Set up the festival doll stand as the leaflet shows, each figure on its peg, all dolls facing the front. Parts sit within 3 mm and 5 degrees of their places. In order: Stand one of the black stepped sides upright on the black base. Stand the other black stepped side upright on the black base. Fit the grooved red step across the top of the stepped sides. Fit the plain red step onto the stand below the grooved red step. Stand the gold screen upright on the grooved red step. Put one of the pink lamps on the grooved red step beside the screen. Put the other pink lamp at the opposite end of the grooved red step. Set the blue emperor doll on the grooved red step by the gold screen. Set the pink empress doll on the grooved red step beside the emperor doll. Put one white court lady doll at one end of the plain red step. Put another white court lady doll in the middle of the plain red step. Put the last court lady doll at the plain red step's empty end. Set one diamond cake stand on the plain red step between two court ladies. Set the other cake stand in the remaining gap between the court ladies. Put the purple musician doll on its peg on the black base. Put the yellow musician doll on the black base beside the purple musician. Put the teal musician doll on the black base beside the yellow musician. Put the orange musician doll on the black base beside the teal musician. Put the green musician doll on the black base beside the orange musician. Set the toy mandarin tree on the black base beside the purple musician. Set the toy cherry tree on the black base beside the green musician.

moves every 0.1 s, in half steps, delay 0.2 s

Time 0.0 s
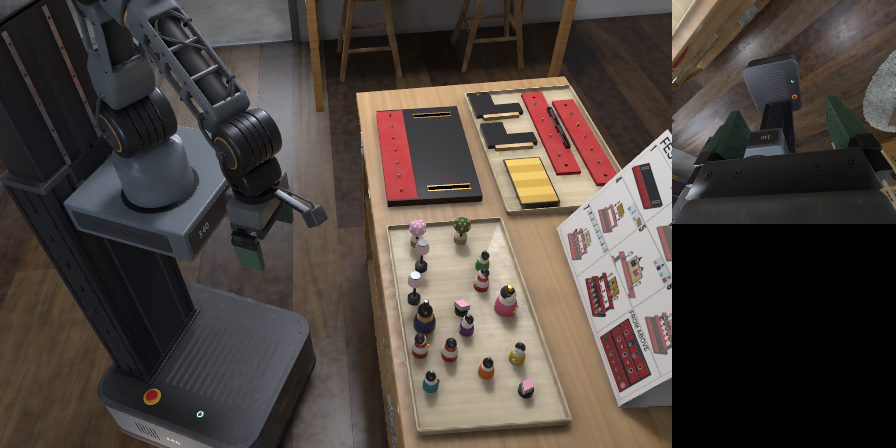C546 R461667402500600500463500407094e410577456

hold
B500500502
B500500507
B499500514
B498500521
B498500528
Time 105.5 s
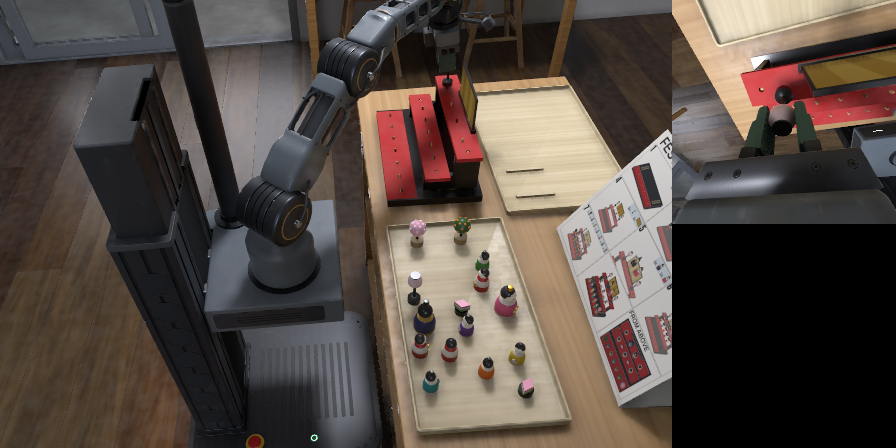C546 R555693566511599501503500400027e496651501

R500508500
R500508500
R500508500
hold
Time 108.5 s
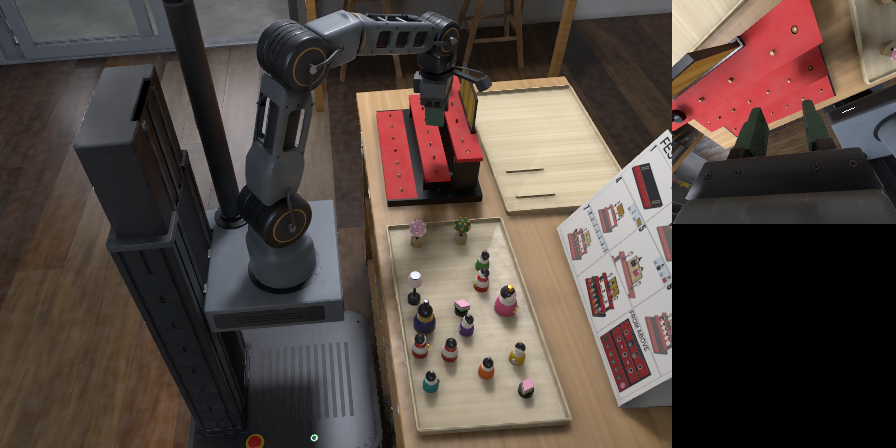C546 R543693511507600501467503406044e472623464

R471526375501524504500
R472526375501524504500
R472528375499524504500
R472528375499522504500
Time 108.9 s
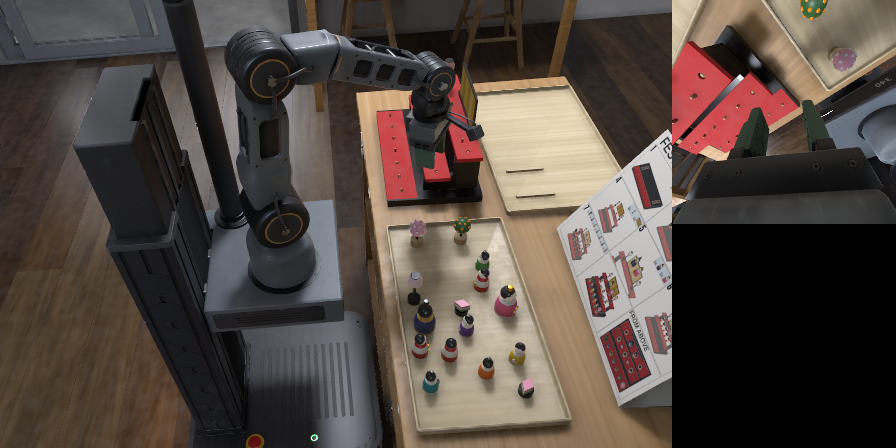C546 R536699484505600501450504414044e460620454

R472526375499522504500
R471526375499524502500
R471528377497524503500
R475526383497522505500
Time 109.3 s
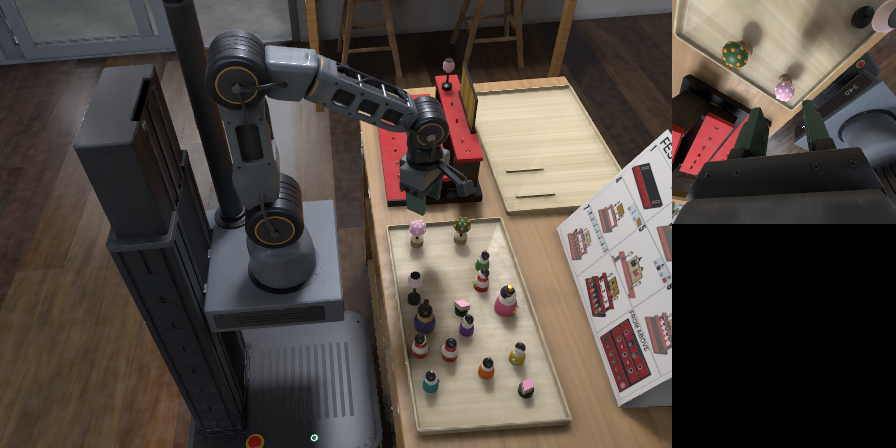C546 R529706453503600501434503425044e451620453

R480526402499518504500
R484524426499514502500
R492520455
R496516478498502501500
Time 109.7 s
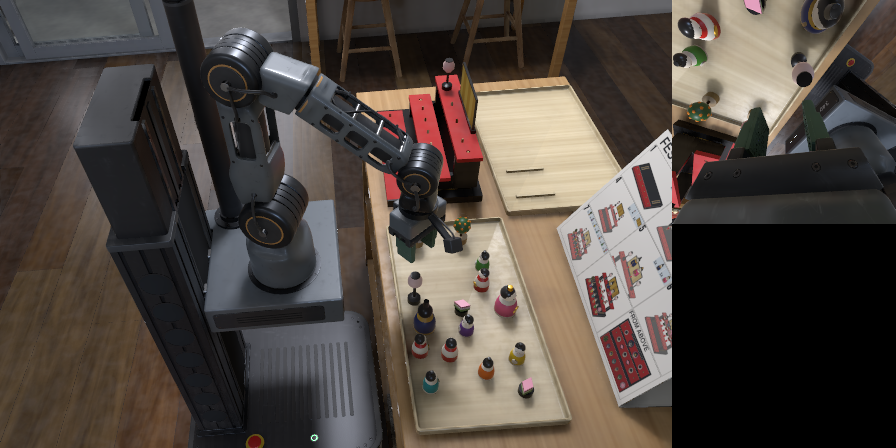C546 R524712432501600501424501436044e453620453

R500508492498502501500
hold
hold
hold
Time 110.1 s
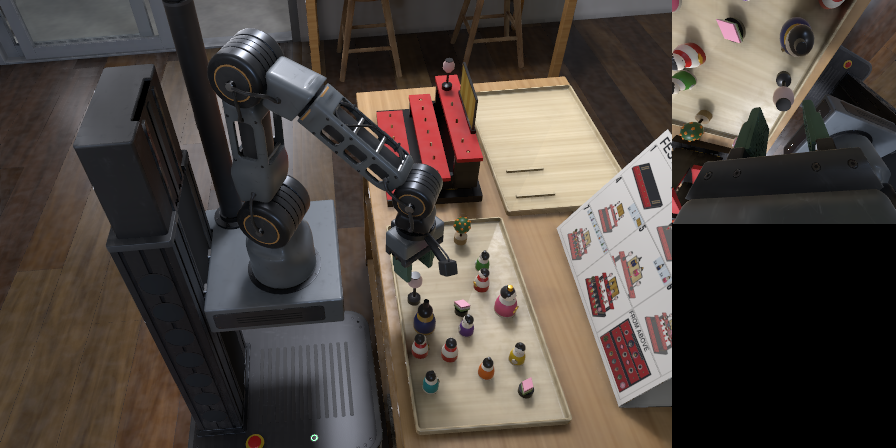C546 R522715425500600500421500439044e456620452

hold
R500504500
R500510500
R499520498
R499530498
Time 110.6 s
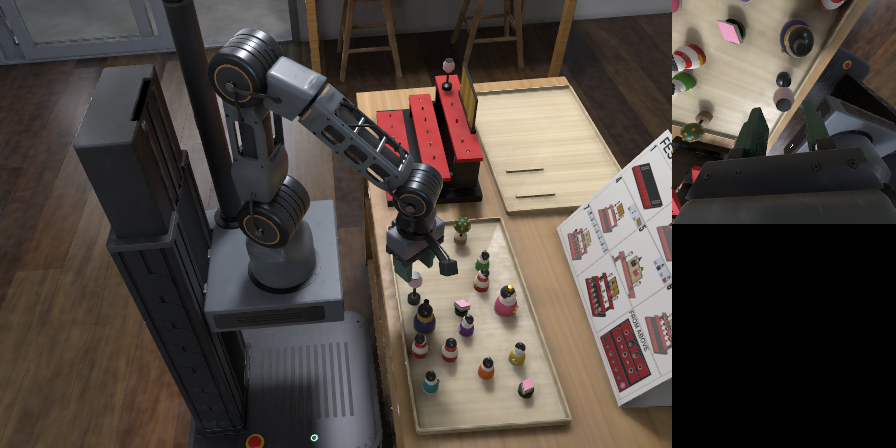C546 R523715425500600500421500439044e457620452

R500536500
R500534500
R500524500
R500514500500500500478
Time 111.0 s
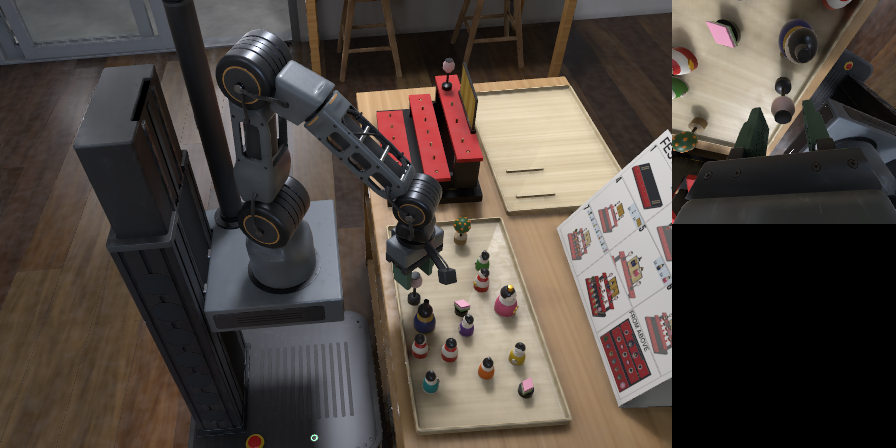C546 R523721425500600500421500439044e460620451

hold
hold
hold
hold
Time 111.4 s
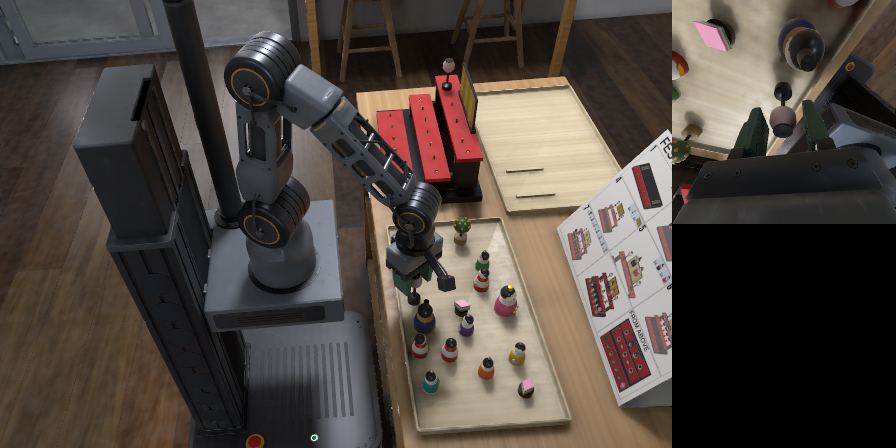C546 R523725425500600500421500439041e463620450

hold
R500498500
R502488501500498500493
R504476507500498500504
R508466523500494500500
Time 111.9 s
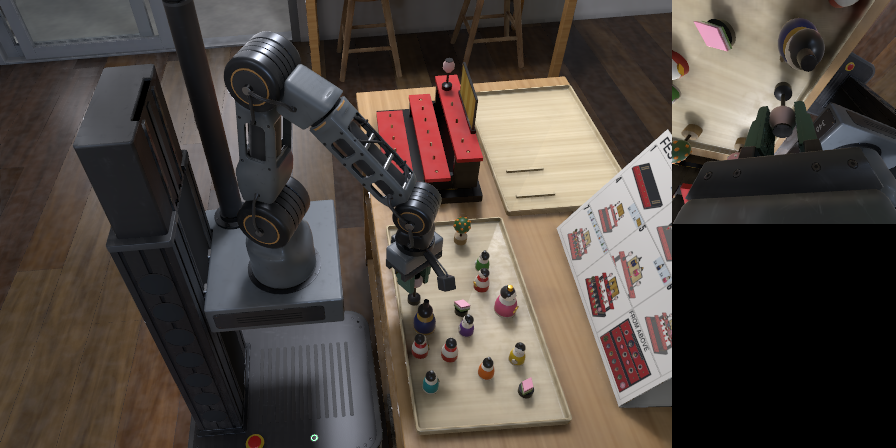C546 R522725425500600500421500439027e463620450

R516460543500486500500
R529454569500478500500
R537452590502472499500
R543452604502468501500
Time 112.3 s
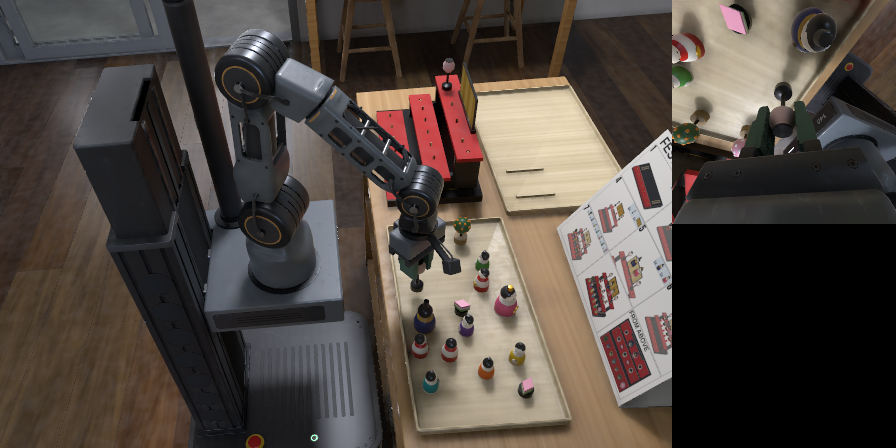C546 R525716432500600499426500432027e457620452

R545452612502466501500
R545454614502464499500
R545454614502464499500
R546454616500464500500
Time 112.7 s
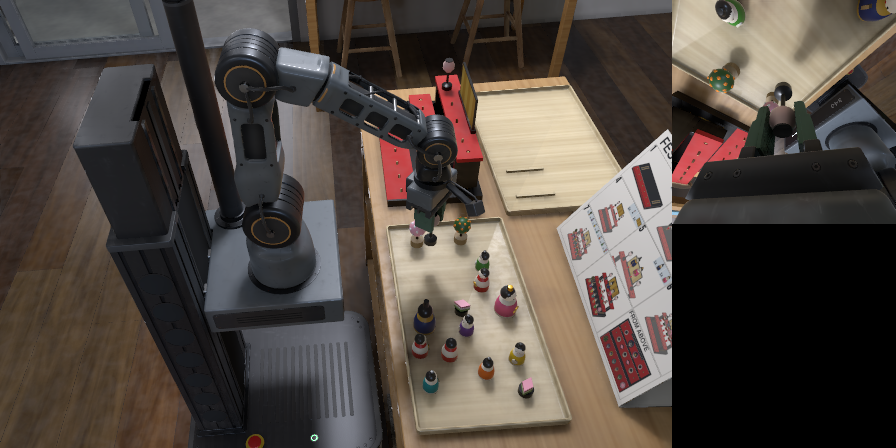C546 R533707452500600500442500418027e457620452

R548456616500464500500
R548460616502464499500
R546466616502464499500
R545478612502466499500
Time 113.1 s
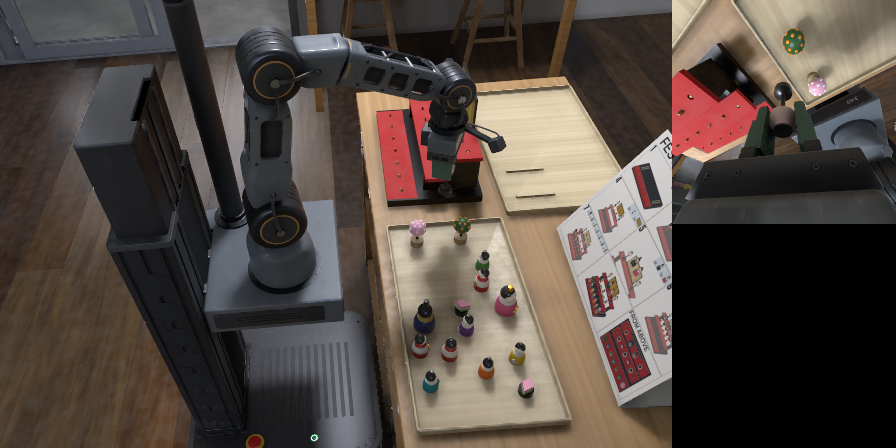C546 R544695481500600499469499405027e469621457

R543488604502468499500
R536496586501474502500
R525500564500480500500
R516502537502488499500
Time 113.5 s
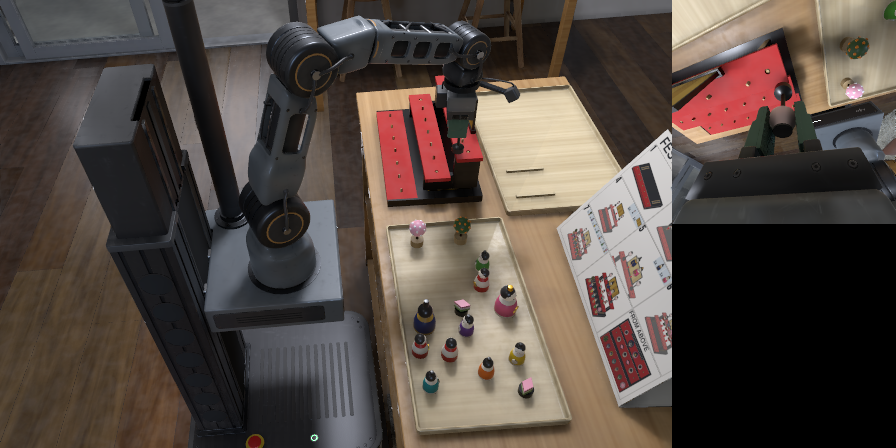C546 R553691504500600500494500400027e481626466

R509502516502494499500
R503502505
hold
R500500500
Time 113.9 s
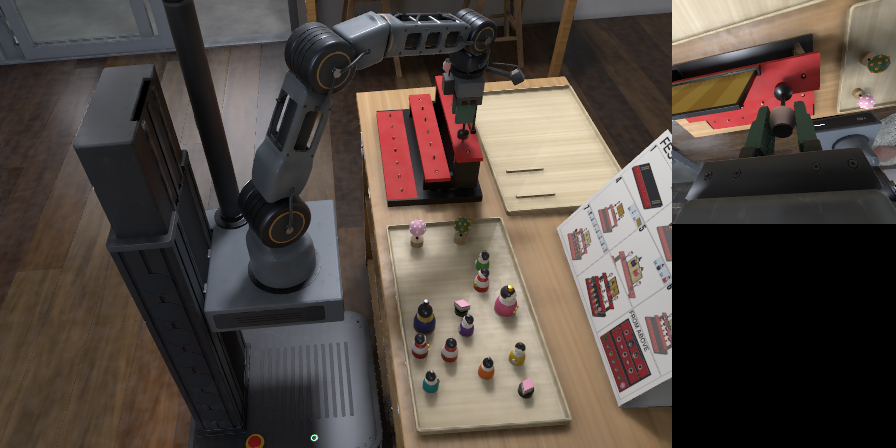C546 R557691511500600500502500400027e485627469

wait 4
R500502500
hold
R500504500501500502500
R500504500
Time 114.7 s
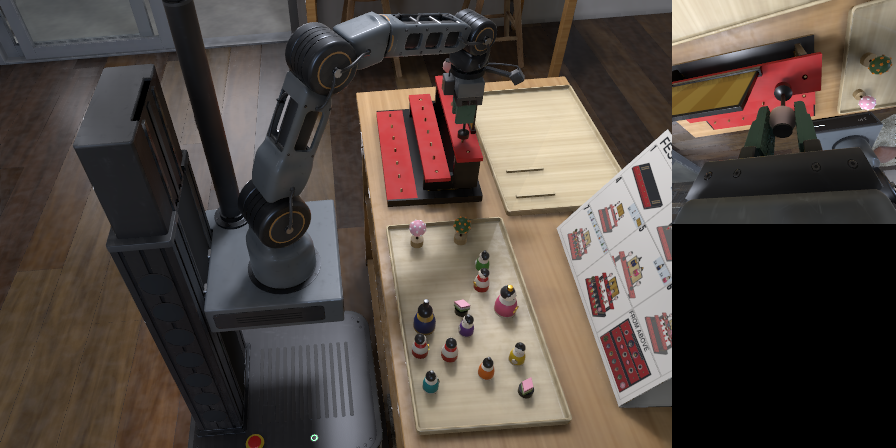C546 R557691511500600500502500400027e485627469

R500506500
R499506498
R499508498
R500508500
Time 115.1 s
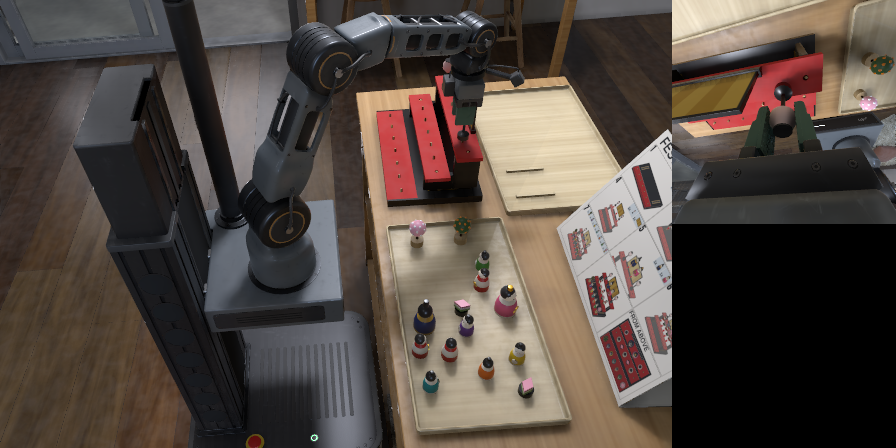C546 R557692511499600500502500400027e485628469

R500508500
R500506500
R500506500
R500508500
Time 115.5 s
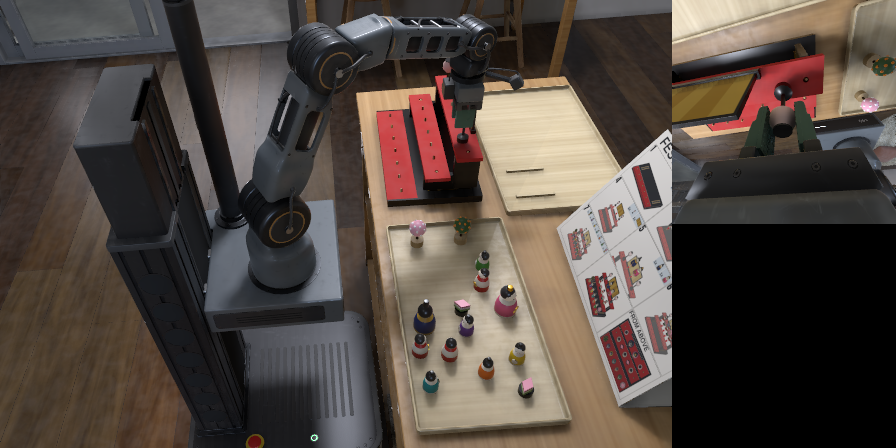C546 R557694511499600500502500400027e485628469

R500506500
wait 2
R500502500500500500510
R500502500500500500508
hold
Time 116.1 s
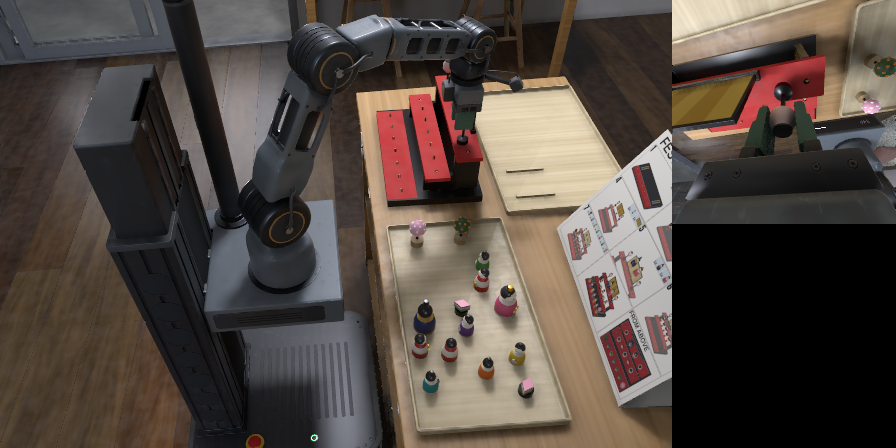C546 R557695511499600500502500400027e485628470

hold
hold
hold
R500492500
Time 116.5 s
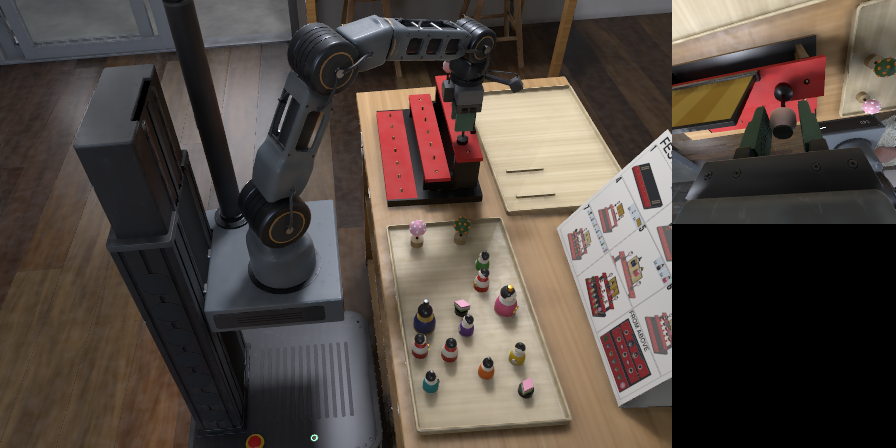C546 R557696511499600500502500400035e485628470

R500478500
R499466496500502500500
R498460492500504500500
R494462477500514500500
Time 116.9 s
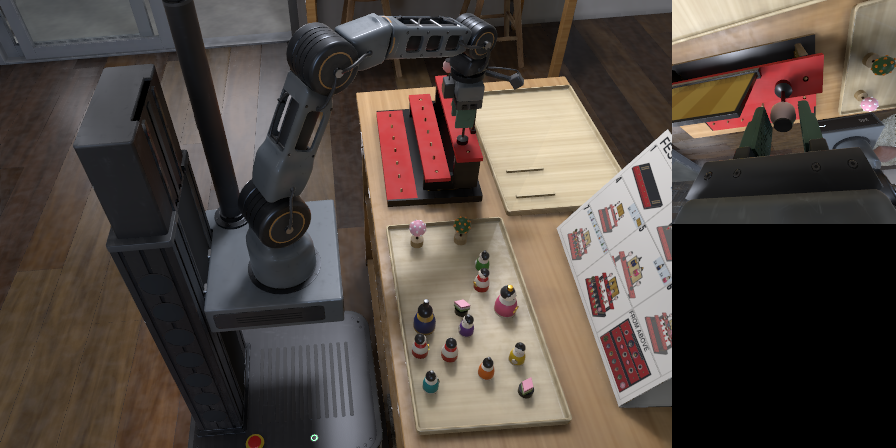C546 R556692511499600500502500400035e485628469

R488470454500528500500
R481484429500542500500
R474498410500554500500
R470508396500564500508
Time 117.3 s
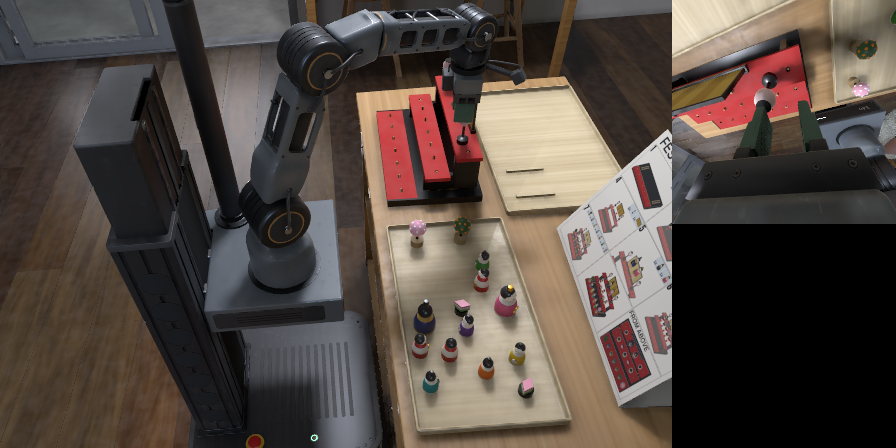C546 R554685504500600501486501401035e481625466

R468518389498568501500
R469528384498568501500
R469532384498568501500
R467534385498570501500
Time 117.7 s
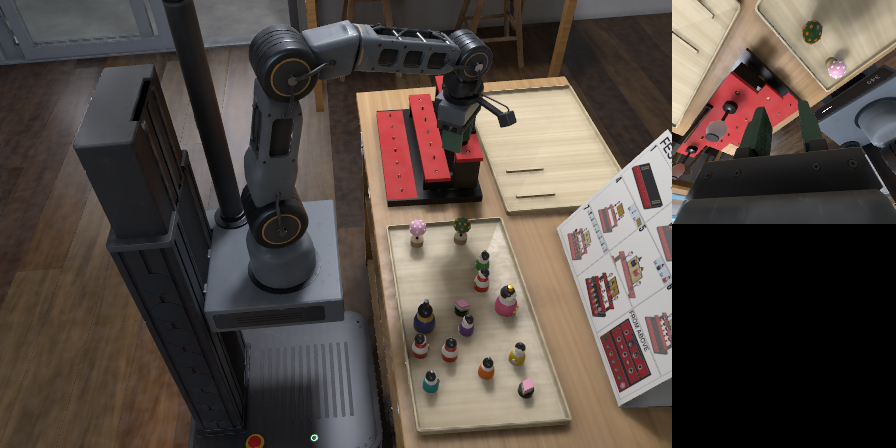C546 R548688480500600501441500419039e470622457

R467536387498570501500
R467536387498570501500
R467536385498570501500
R469536384498568501500
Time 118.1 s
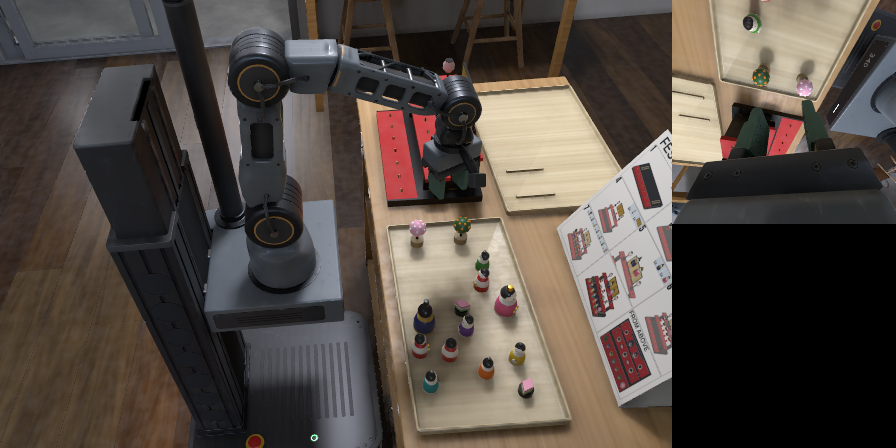C546 R541696455500600501408500460043e461620453

R469538384498568501500
R470538388498568501500
R469536392498566501500
R474536405498556501500
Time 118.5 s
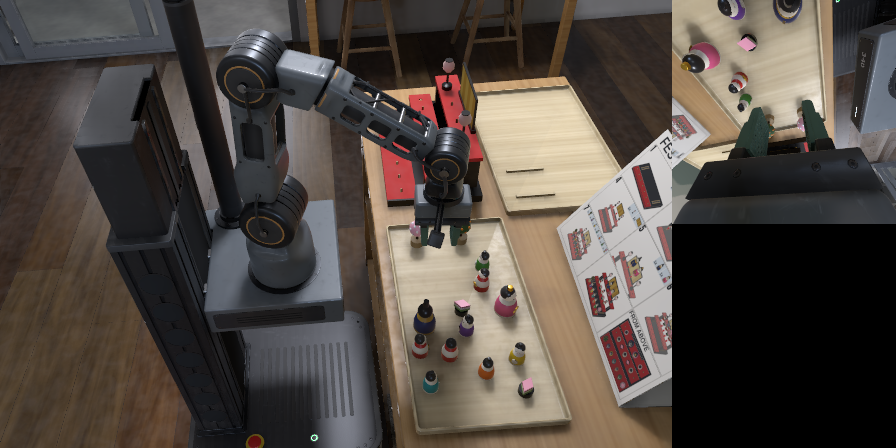C546 R534704430500600501401500512043e459620452

R480534427498544501500
R487530452498528501500
R495526472498514501500
R499518488498506499500
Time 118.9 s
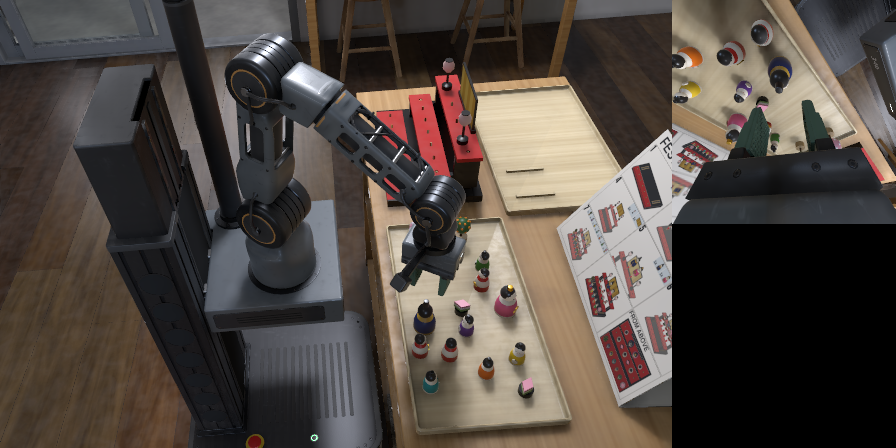C546 R528712411500600501414499551043e464621448

hold
R500500500500500500500
hold
hold
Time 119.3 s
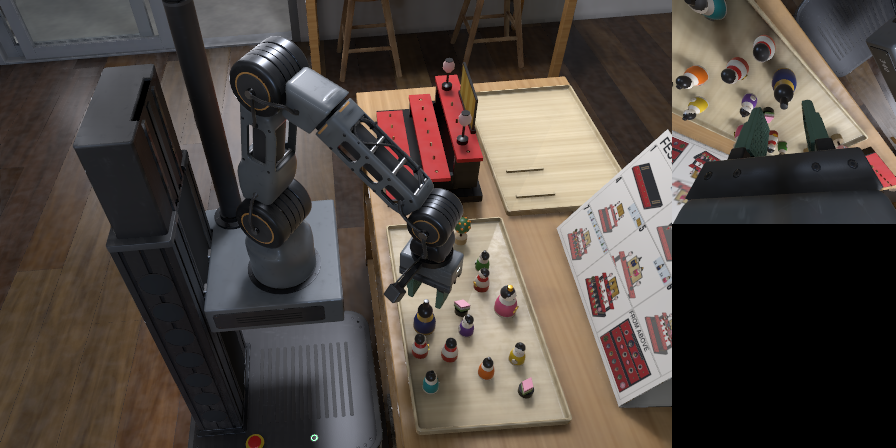C546 R528714409500600500415500553043e466621447

hold
R501504502500498500500
R501512502500496500500
R501524502500492500500
R501536502500490500500
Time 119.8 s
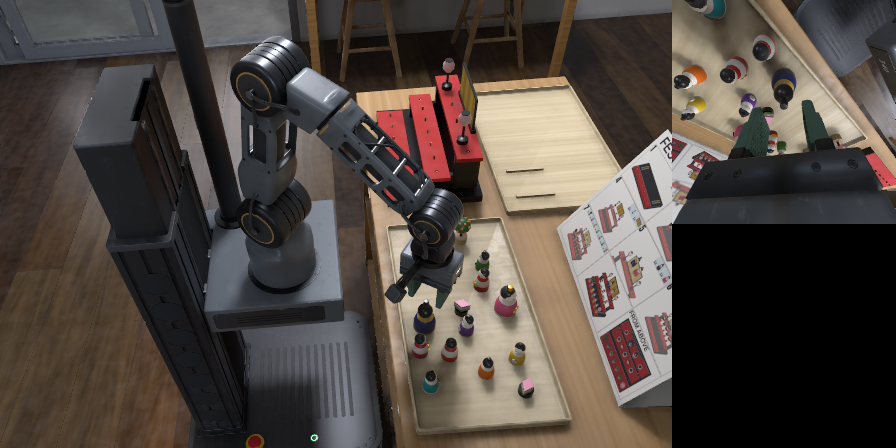C546 R528715409500600500415500552043e466621447

R500544500
R500542500500498500500
R498530501
R500516500500500500478
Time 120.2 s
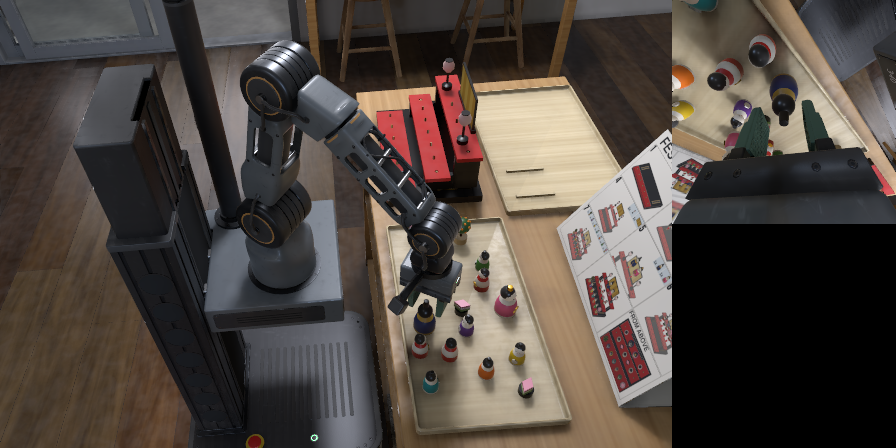C546 R528724409500600500412500548043e471622444

R500508500
hold
hold
hold
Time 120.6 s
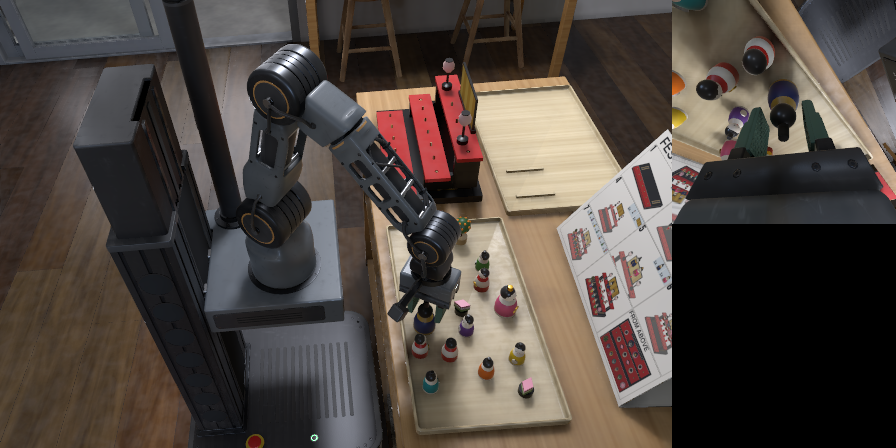C546 R528727410500600500412500548040e472622443

hold
R500498500
R501488502500498500493
R503476510500496500500
R506468529500488500504
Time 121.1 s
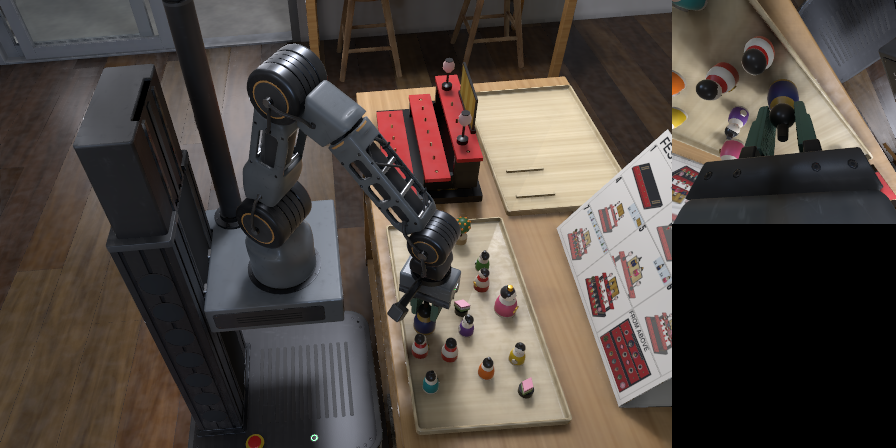C546 R528727410500600500412500548026e472622443

R510462551500478500500
R512458582500466500500
R514458606500454500500
R513458619502448499500
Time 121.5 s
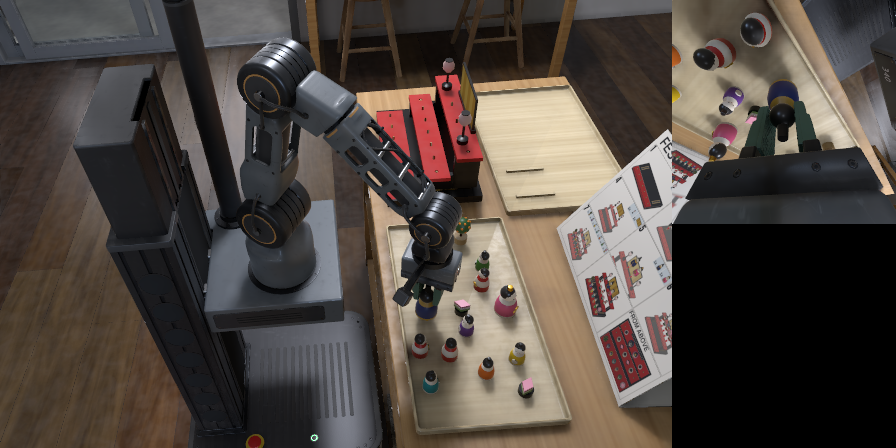C546 R529720416500600500408500539026e467621447

R513458625502446499500
R512460627502446501500
R510464630502446501500
R510470628502444499500
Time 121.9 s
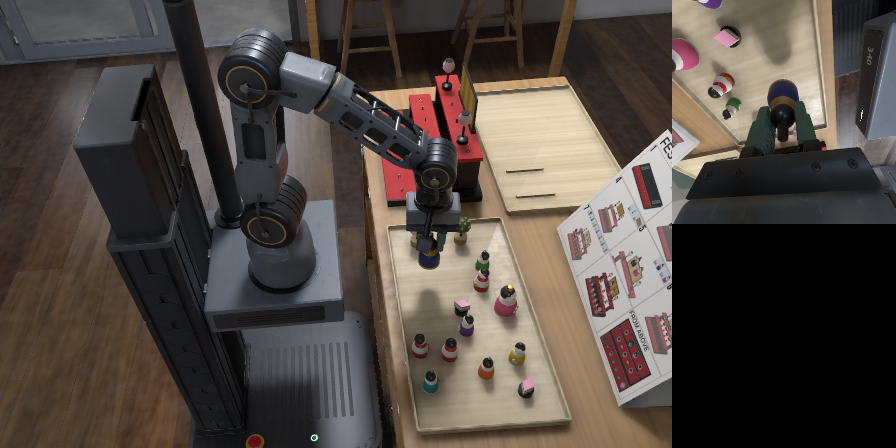C546 R532711441500600499400501503026e458620452

R510472630502444499500
R512474629501446502500
R514474629501446502500
R516476630502444499500
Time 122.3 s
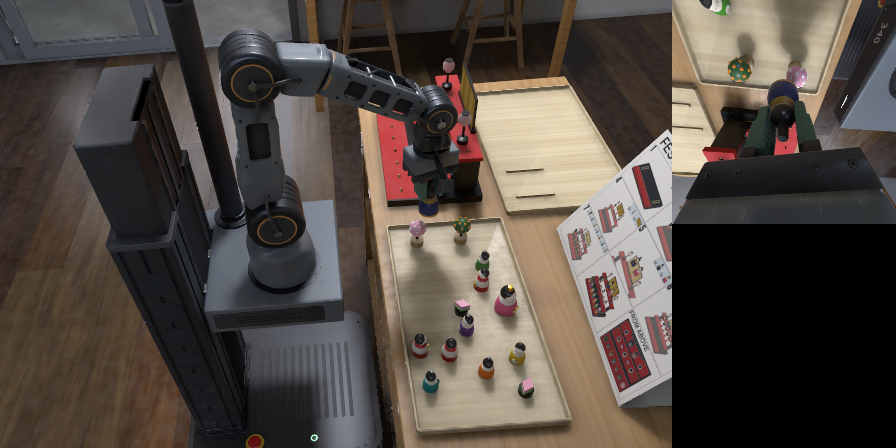C546 R534703473500600499410500457026e460620453

R520476629502444499500
R524478628502446501500
R530482627502446501500
R534484626502444499500
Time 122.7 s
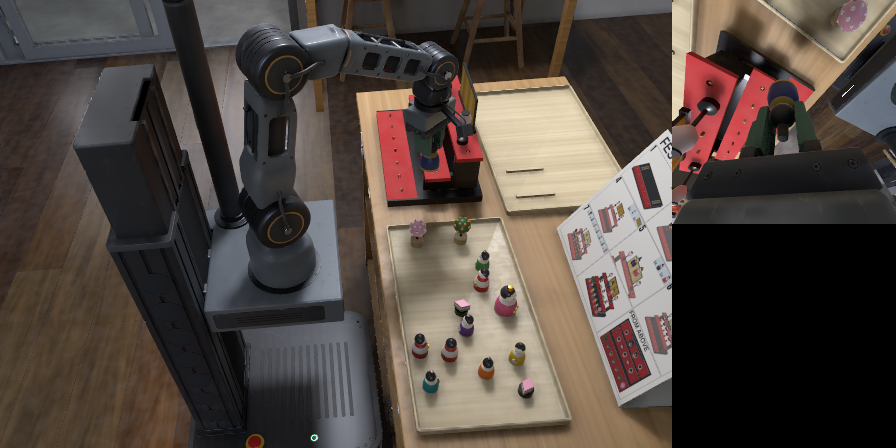C546 R538697501500600499435500424026e470622461

R540488624502446499500
R544494619500446500500
R549498611500448500500
R545500591502458499500
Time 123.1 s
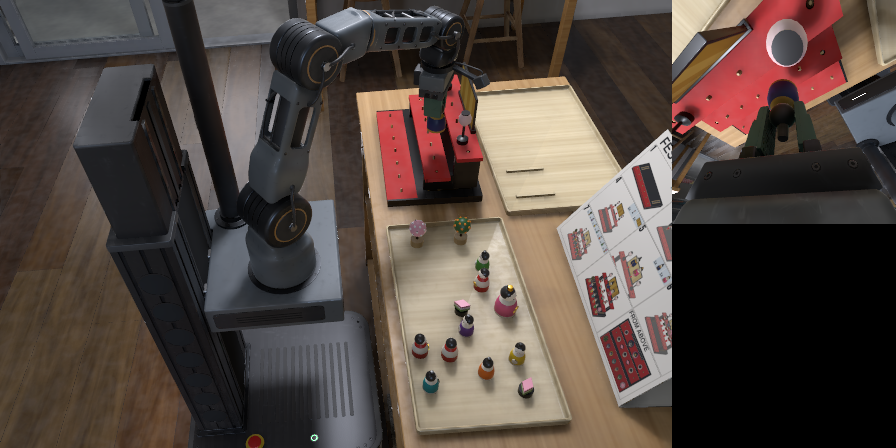C546 R544693525500600500466500406026e480627472

R537502567502468499500
R525502539502480499500
R513502517500490500500
R505502505
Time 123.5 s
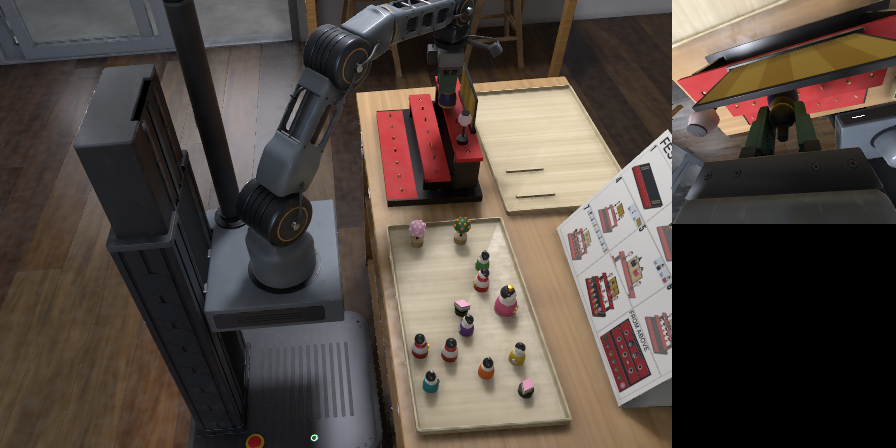C546 R554693546500600500500500400026e493639488

hold
hold
hold
R500498500
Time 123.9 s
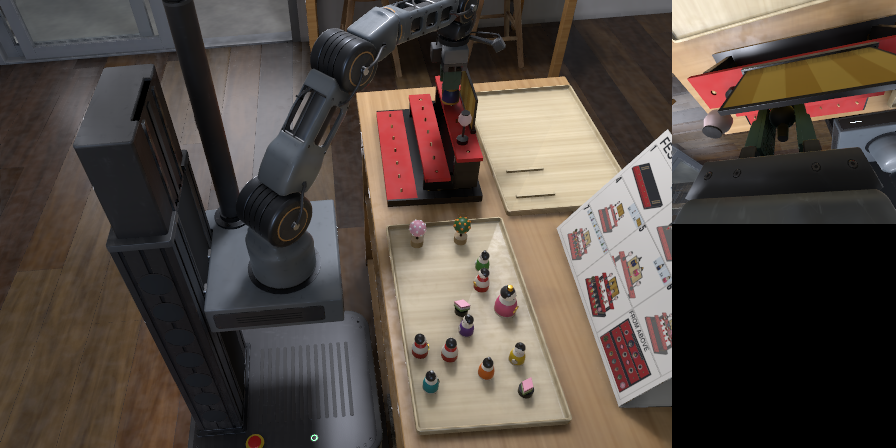C546 R555693548500600500502500400026e494640489

hold
R500500500
hold
hold
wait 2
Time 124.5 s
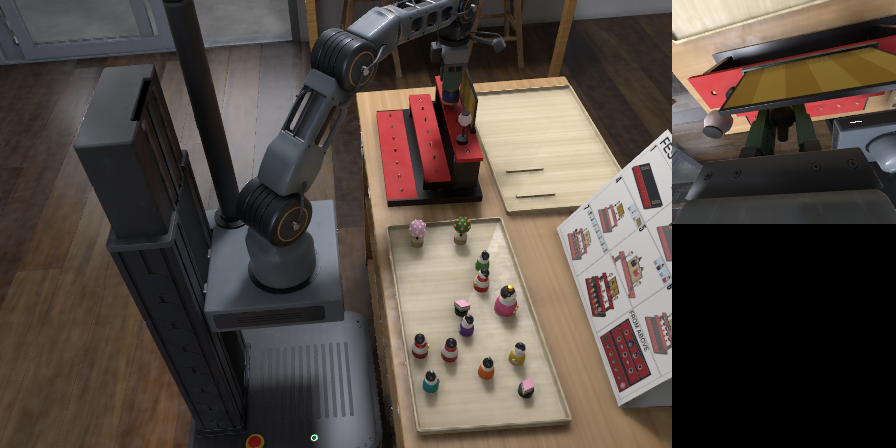C546 R555693548500600500502500400026e494640489

R502502499
R506504498
R506504500
R504504501
R502506499
R501506498
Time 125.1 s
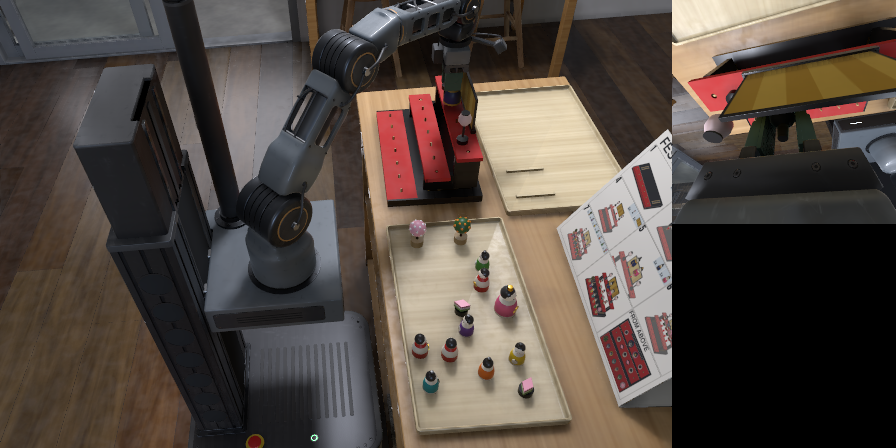C546 R556694548500600500502500400026e495641489

R499506498
R500506500
R500508500
R500508500
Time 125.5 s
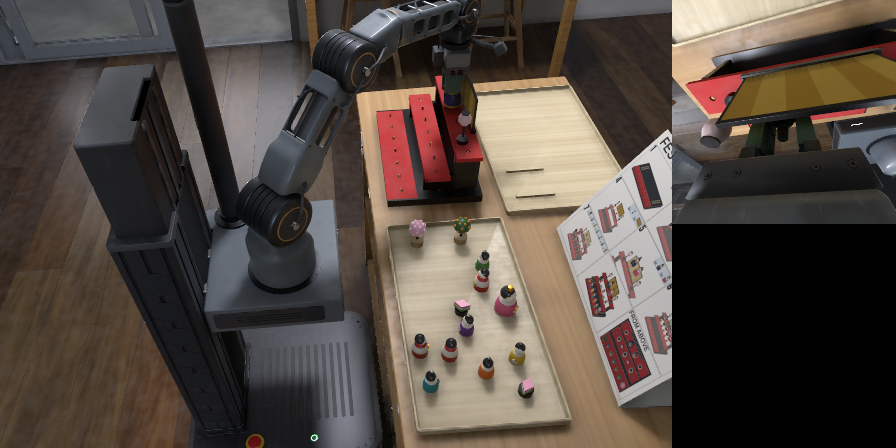C546 R556696547500600500502500400026e495641489

R500506500
R500504500
R500504500
hold
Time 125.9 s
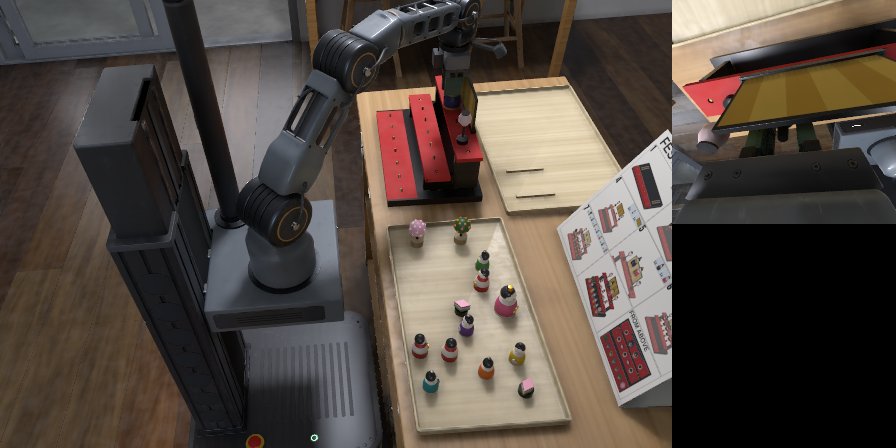C546 R556697547500600500502500400026e495641490

hold
R500500500
hold
hold
hold
R500500500500500500510
R500500500500500500508
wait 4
R500496500
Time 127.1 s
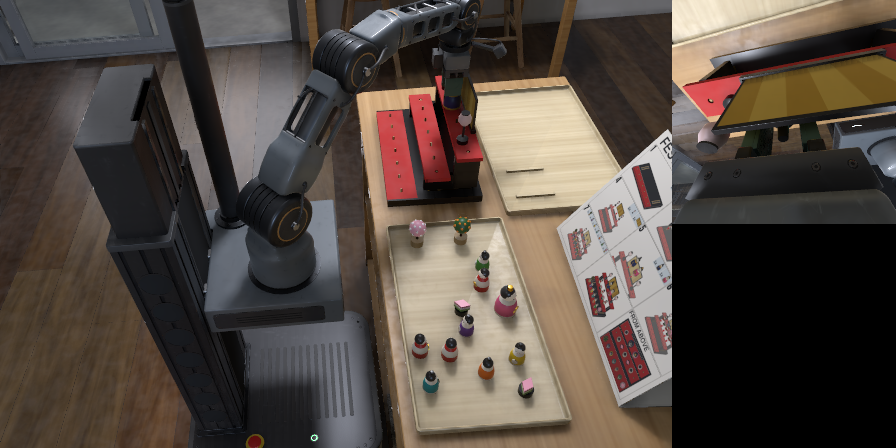C546 R556697548500600500502500400034e495641490

R500488500
R500478500
R499468498500498500500
R498462492500496500500
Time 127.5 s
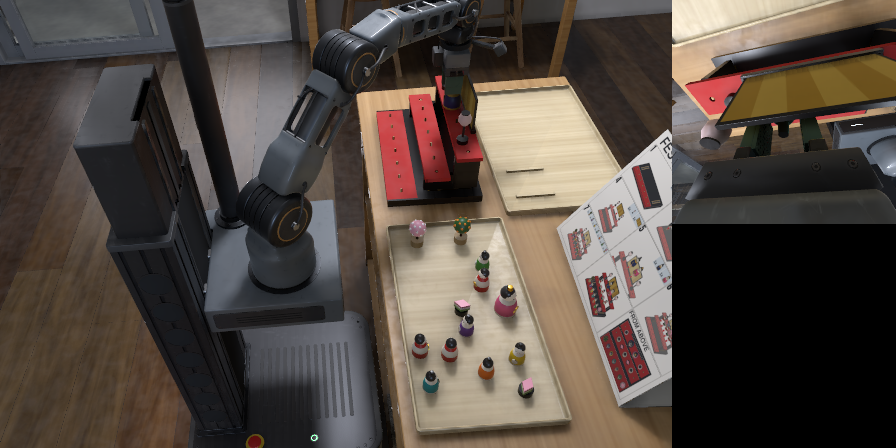C546 R556695548500600500502500400034e495641490

R494462477500490500500
R490466457502478499500
R487472427502464501500
R484480403501452502500
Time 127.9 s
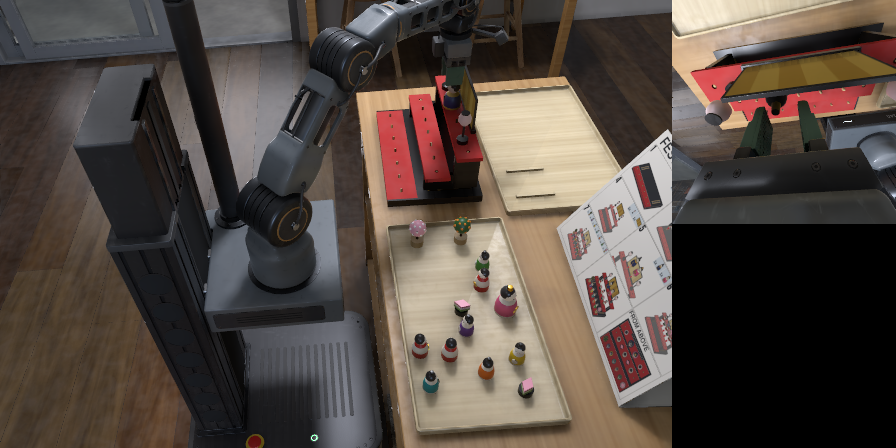C546 R555688544500600500509500400034e493639488

R486488386501444502500
R492496378502438501509
R499502372503436503500
R505510372503438503500
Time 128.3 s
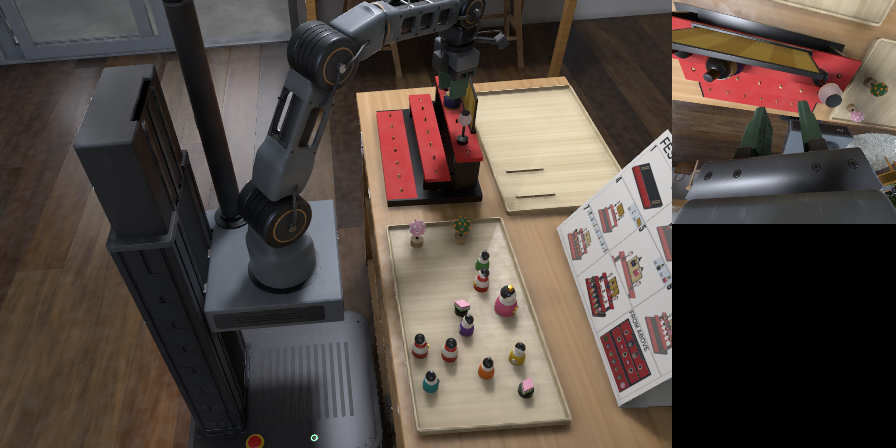C546 R552684519499600502550502414034e483627470

R510518375502438501500
R516526376502438499500
R520532374504438499500
R524536373504438501500
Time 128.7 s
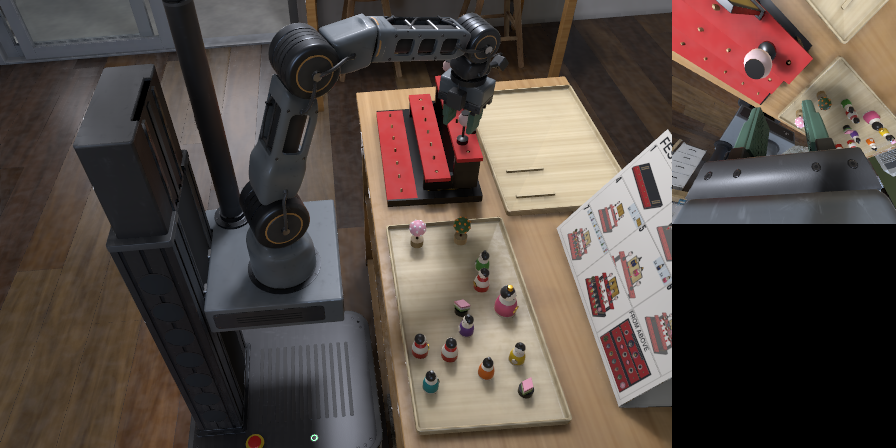C546 R553687494497600504581505442043e478624462

R526538375504436501500
R529540376504436499500
R529540376504438499500
R529540376504438499500
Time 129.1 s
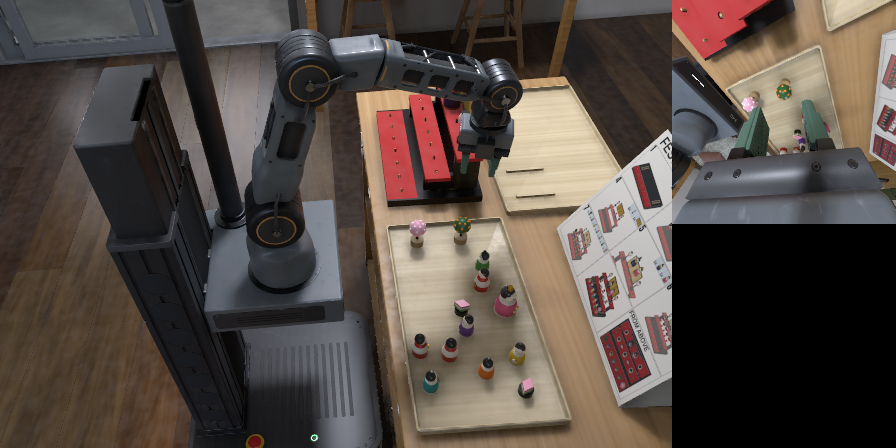C546 R559694467495600506599506486043e479624456

R529540376505438497500
R526540375505438497500
R525540377506440498500
R522540389506446498500
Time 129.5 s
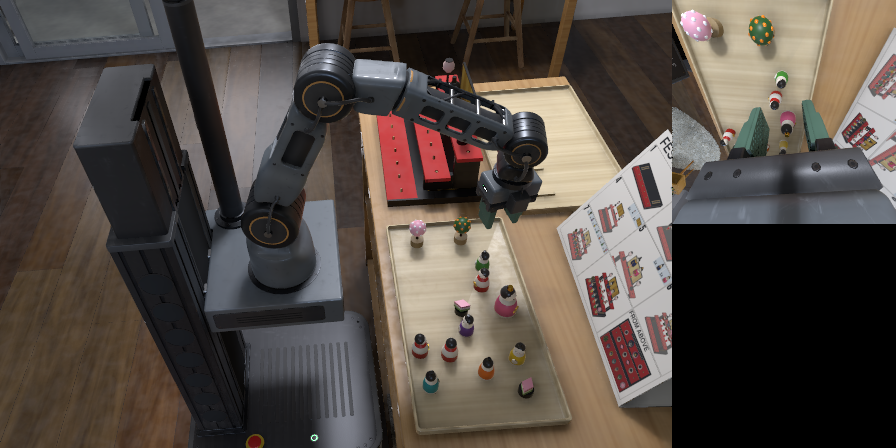C546 R565704437493599508592503539043e490628447

R515538409503456497500
R509534435501468498500
R507528463502482499500
R504520484500492500500
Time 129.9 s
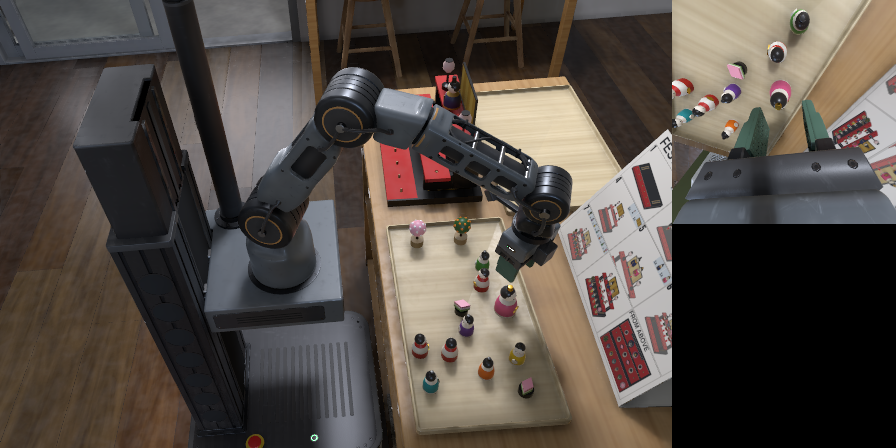C546 R568712417492599509574500567043e498633438

R501510496
hold
hold
hold
